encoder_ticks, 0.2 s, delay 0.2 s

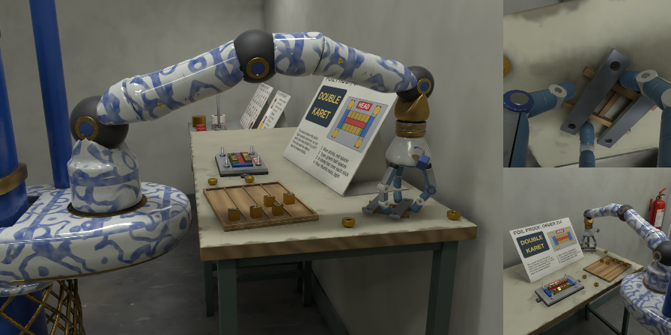R joints 18 63 29 49 -27 74 -136, 682 -70 21, -1 0 -100, -77 64 1, 61, tips 0 -23 147, 41 23 146, -40 23 147. Torso joints 507. Base. Camera 236 -938 359, 13 96 -26, 99 -14 -2
2250,2760,2377,2607,1746,2888,505,61,0,-23,147,41,23,146,-40,23,147,507,0,0,2048

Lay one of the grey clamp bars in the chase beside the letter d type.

2250,2762,2376,2607,1745,2885,506,57,0,-12,148,40,23,146,-40,23,147,507,0,0,2048
